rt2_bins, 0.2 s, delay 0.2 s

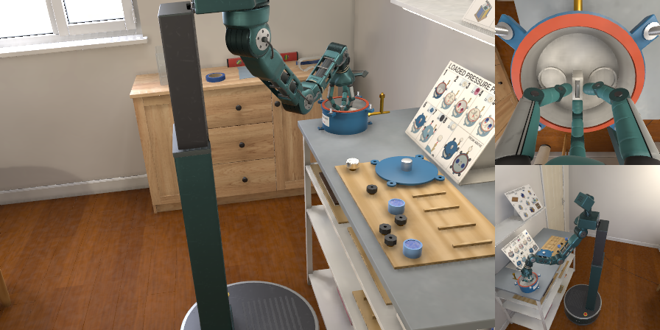R 473 374 86, 2 0 -100, -52 -86 -1, 20, tips 0 -19 152, 16 9 152, -15 9 152. Base. Camera -83 -1428 782, 8 89 -45, 99 -13 -8

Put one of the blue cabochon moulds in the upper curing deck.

0 128 109 147 128 127 124 147 128 118 128 136 132 128 120 133 128 128 128 128
